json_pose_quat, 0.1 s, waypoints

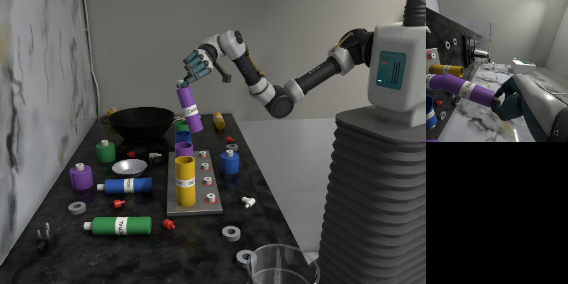R 686 -212 287, 88 11 -47, 4 95 30, 2, tips 14 37 123, 15 62 125, 7 45 63, -10 42 56, -22 42 51. Base. Camera 1090 671 503, -46 -81 -37, -87 49 0
{"arm": {"position": [0.686, -0.212, 0.287], "rotation": [0.501, 0.095, 0.852, 0.123], "gripper": 0.002, "thumb": [0.014, 0.037, 0.123], "index": [0.015, 0.062, 0.125], "middle": [0.007, 0.045, 0.063], "ring": [-0.010, 0.042, 0.056], "little": [-0.022, 0.042, 0.051]}, "base": [0.000, 0.000, 0.000]}

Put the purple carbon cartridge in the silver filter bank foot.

{"arm": {"position": [0.712, -0.175, 0.300], "rotation": [0.584, 0.038, 0.801, 0.125], "gripper": 0.000, "thumb": [0.019, 0.070, 0.106], "index": [0.023, 0.027, 0.107], "ring": [-0.010, 0.043, 0.056], "little": [-0.021, 0.041, 0.051]}}
